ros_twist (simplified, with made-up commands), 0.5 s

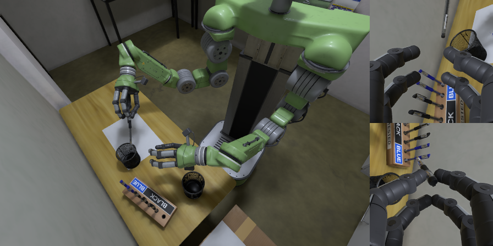R 561 -280 279, 70 54 -46, 53 3 85, 7, tips 18 -12 146, 18 11 146, -18 6 147, -18 -6 147. L 600 -92 240, 45 -85 -27, -72 -16 -67, 27, tips 18 22 147, 18 -21 146, -18 -22 147, -18 21 146. Base. Camera 732 172 805, -43 -39 -82, -63 78 -4

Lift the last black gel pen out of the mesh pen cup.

right_twist: {linear: {x: -0.004, y: 0.004, z: 0.006}, angular: {x: 0.00, y: -0.13, z: 0.07}}
right_gripper: {position: 0.000}
right_thumb: {thumb_x: 0.000, thumb_y: 0.000, thumb_z: 0.000}
right_index: {index_x: 0.000, index_y: 0.000, index_z: 0.000}
right_middle: {middle_x: 0.000, middle_y: 0.000, middle_z: 0.000}
right_ring: {ring_x: 0.000, ring_y: 0.000, ring_z: 0.000}
left_twist: {linear: {x: -0.062, y: -0.157, z: 0.053}, angular: {x: 0.23, y: -0.19, z: -0.08}}
left_gripper: {position: 0.027}
left_thumb: {thumb_x: 0.000, thumb_y: 0.000, thumb_z: 0.000}
left_index: {index_x: 0.000, index_y: 0.000, index_z: 0.000}
left_middle: {middle_x: 0.000, middle_y: 0.000, middle_z: 0.000}
left_ring: {ring_x: 0.000, ring_y: 0.000, ring_z: 0.000}
cmd_vel: {linear: {x: 0.000, y: 0.000}, angular: {z: 0.000}}
